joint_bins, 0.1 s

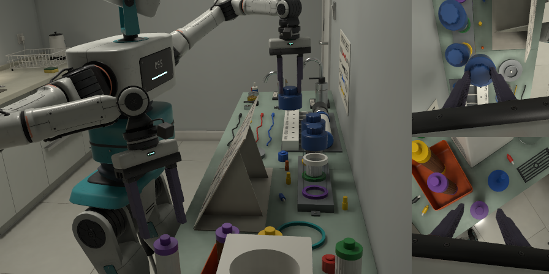R joints 112 98 -105 132 -102 91 -113, 341 -434 974, 21 -14 -97, -55 -83 0, 76. L joints 132 49 -125 95 116 -88 142, 468 302 1078, 0 0 -100, -97 -26 0, 47. Torso joints 380. Base. Camera 733 -1151 1444, -35 88 -33, 94 34 -7

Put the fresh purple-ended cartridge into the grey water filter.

123 128 124 128 123 122 130 151 128 128 128 128 128 128 128 68 128 128 128 128
